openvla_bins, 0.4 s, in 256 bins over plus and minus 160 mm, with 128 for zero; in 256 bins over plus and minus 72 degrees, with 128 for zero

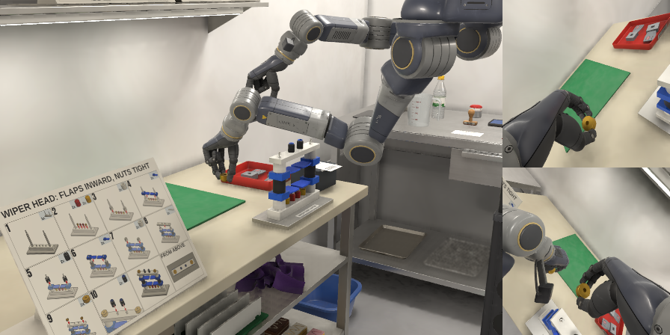R 29 -166 1614, 0 96 27, -97 -6 24, 22, tips 14 27 124, 24 64 126, 6 63 125, -10 43 56, -22 42 51. L -71 20 1609, 0 96 27, 61 22 -76, 22, tips 15 -26 124, 23 -64 125, 7 -63 125, -10 -43 56, -21 -42 51. Base. Camera 1509, 0 -96 -28

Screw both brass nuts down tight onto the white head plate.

137 132 140 128 128 128 18 128 128 128 128 128 128 128 128 128 128 128 128 128 128 128 138 122 132 128 128 128 20 128 128 128 128 128 128 128 128 128 128 128 128 128 128 128 128 128 128
